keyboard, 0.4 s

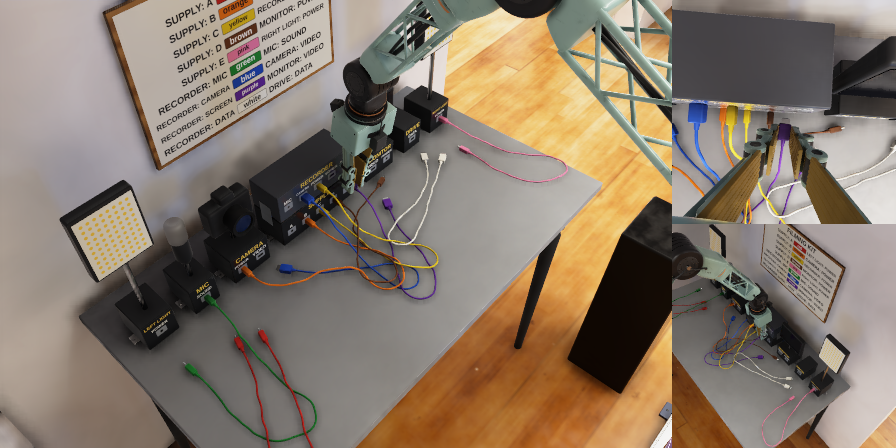R -5 1061 1112, -13 98 14, 74 0 67, 20. Base. Camera 1168, -3 74 67, 100 4 0

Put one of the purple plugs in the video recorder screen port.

> a20 r32 s15 q3 x20
